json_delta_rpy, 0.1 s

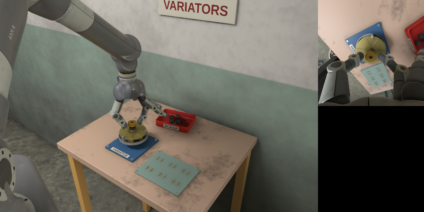R 542 391 107, 0 0 -100, 98 -21 0, 39, tips 0 -33 176, 30 125 157, 0 30 178, -30 122 159. Camera 127 -366 665, 50 70 -50, 80 -59 -3

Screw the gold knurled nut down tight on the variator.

{"arm": {"rotation": {"roll": 0.0, "pitch": -0.1, "yaw": 12.1}}}
